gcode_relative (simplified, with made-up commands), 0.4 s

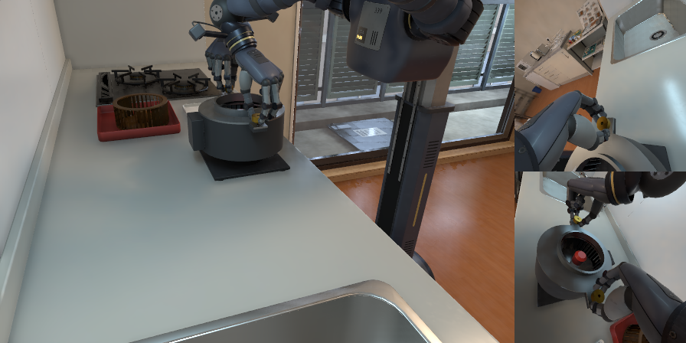R 519 -18 163, 0 0 -100, 65 76 0, 21, tips 15 28 125, 24 62 126, 6 65 126, -10 42 56, -22 41 51. L 517 216 163, 0 0 -100, 49 -87 0, 18, tips 15 -30 124, 24 -64 125, 6 -63 124, -10 -42 56, -22 -42 51. Base. Camera 785 979 454, -29 -83 -47, -95 32 2

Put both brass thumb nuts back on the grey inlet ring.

T1 G91 G1 X0.3 Y0.5 Z-0.7 A-0.1 B0.3 C-28.2 S5.8
T2 G91 G1 X0.5 Y1.0 Z0.2 A0.0 B0.0 C-28.0 S4.0
